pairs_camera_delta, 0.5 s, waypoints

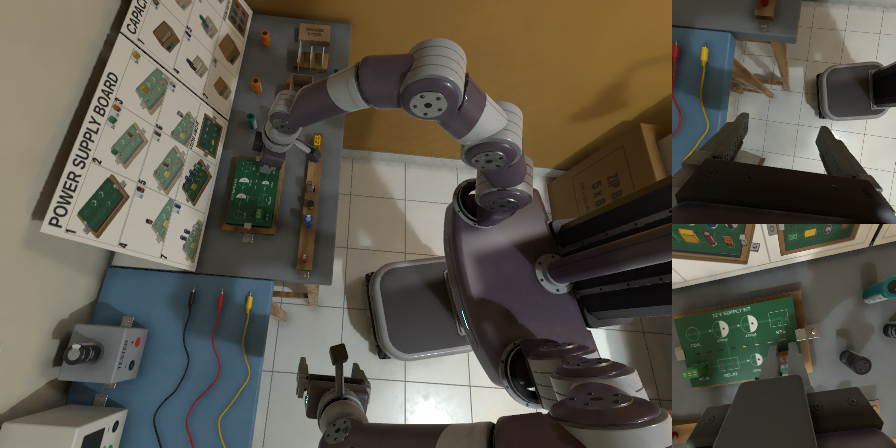R -177 -149 814, -38 29 88, 7 -94 34, 14. L -13 282 623, -14 -2 99, 98 17 14, 94. Base. Camera 772, 6 -33 -94

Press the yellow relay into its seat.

R: position x=+0 y=-1 z=-2 rotation rx=+0.0 ry=-0.1 rz=+0.0 grip=+15 | L: position x=+1 y=+0 z=+0 | base forward=+0 left=+0 turn_left=+0.0
